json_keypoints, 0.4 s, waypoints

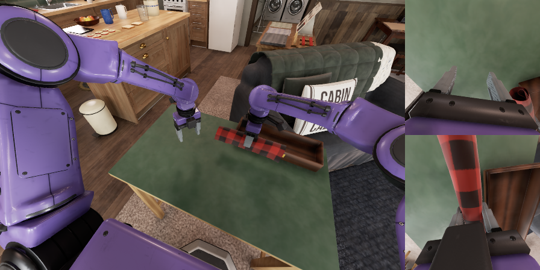R 574 -14 93, 0 0 -100, 100 -6 0, 42. L 507 231 104, 0 -1 -100, 76 -64 0, 70. Base. Camera 124 27 590, 62 23 -75, 35 -94 0
{"right": {"points": [574.2, -14.6, 213.4, 542.8, -12.7, 93.6, 604.6, -16.2, 93.3]}, "left": {"points": [507.4, 231.6, 224.3, 541.4, 201.8, 104.4, 472.5, 260.0, 104.3]}, "base": [0.0, 0.0, 0.000]}

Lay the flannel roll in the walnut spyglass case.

{"right": {"points": [622.9, -81.9, 244.5, 602.9, -80.2, 123.4, 654.5, -84.3, 125.9]}, "left": {"points": [507.3, 231.4, 224.3, 541.4, 201.7, 104.3, 472.4, 259.9, 104.3]}}
